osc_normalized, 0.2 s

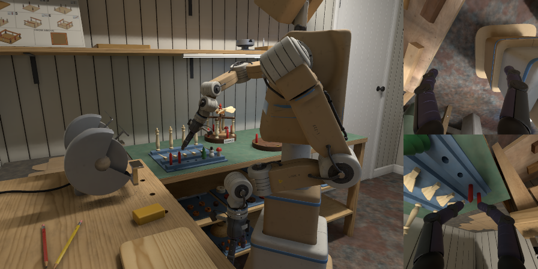R 521 -149 895, 49 10 -87, -19 98 0, 26, tips 0 -22 146, 0 21 146. L 130 291 704, 0 0 -100, 0 -100 0, 126, tips 0 75 146, 0 -74 147. Base. Camera -58 967 1263, 39 -89 -24, -92 -40 -1

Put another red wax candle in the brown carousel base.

[0.032, 0.001, -0.059, 0.000, 0.000, 0.000, 0.59, 0.000, 0.000, 0.000, 0.000, 0.000, 0.000, 0.000, 0.000, 0.000, 0.000, 0.000, 0.000, -1.00, 0.000, 0.000, 0.000, 0.000, 0.000, 0.000, 0.000, 0.000, 0.000]
